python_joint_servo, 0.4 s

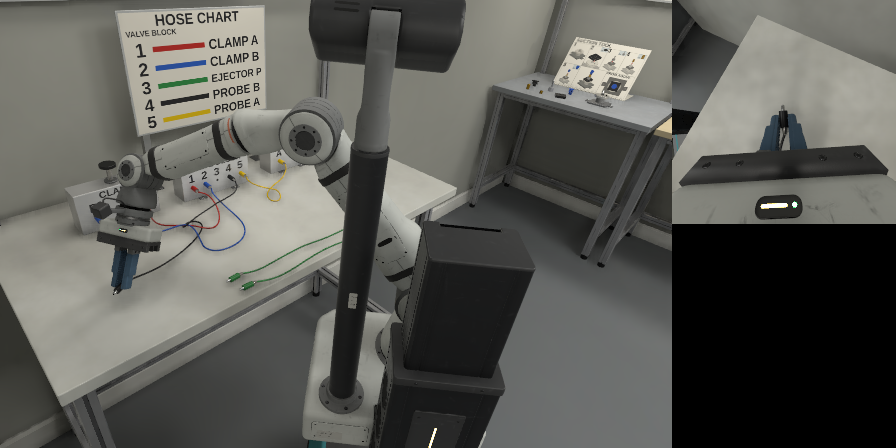R joints -83 33 85 34 65 -103, 19 613 909, -50 10 -86, 17 98 1, 12. Torso joints 353. Base. Camera -629 168 1513, 84 3 -54, 8 -99 7
arm.servo_j([-1.451, 0.575, 1.475, 0.601, 1.126, -1.795])
arm.gripper.move(0.012)
torso.move(0.353)
base.move(0.000, 0.000, 0.000)

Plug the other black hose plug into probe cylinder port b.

arm.servo_j([-1.460, 0.467, 1.395, 0.572, 1.222, -1.578])
arm.gripper.move(0.000)
